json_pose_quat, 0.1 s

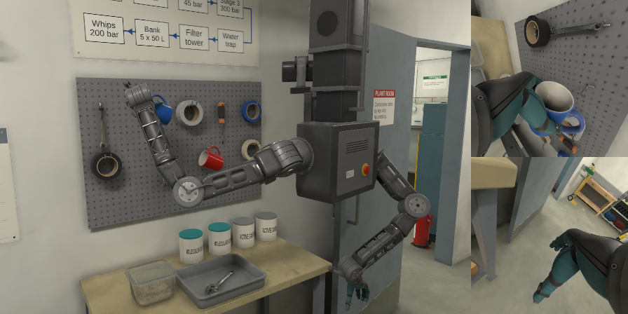R -24 -152 752, 4 4 -100, 4 -100 -4, 96, tips 15 -12 123, 21 106 124, 4 106 125, -13 107 122. L 525 435 1562, 47 -87 12, -52 -16 84, 69, tips 15 -5 125, 21 -88 125, 4 -90 125, -12 -89 122. Base. Camera -688 1120 1601, 73 -66 -16, -67 -74 -1
{"right": {"position": [-0.024, -0.152, 0.752], "rotation": [0.021, -0.999, -0.022, -0.020], "gripper": 0.096, "thumb": [0.015, -0.012, 0.123], "index": [0.021, 0.106, 0.124], "middle": [0.004, 0.106, 0.125], "ring": [-0.013, 0.107, 0.122]}, "left": {"position": [0.525, 0.435, 1.562], "rotation": [0.646, 0.663, -0.021, 0.377], "gripper": 0.069, "thumb": [0.015, -0.005, 0.125], "index": [0.021, -0.088, 0.125], "middle": [0.004, -0.090, 0.125], "ring": [-0.012, -0.089, 0.122]}, "base": [0.000, 0.000, 0.000]}

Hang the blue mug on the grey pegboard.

{"right": {"position": [-0.023, -0.152, 0.752]}, "left": {"position": [0.536, 0.434, 1.562], "rotation": [0.647, 0.665, -0.017, 0.373], "gripper": 0.054, "thumb": [0.017, -0.042, 0.119], "index": [0.020, -0.067, 0.123], "middle": [0.004, -0.079, 0.124], "ring": [-0.012, -0.084, 0.122]}}
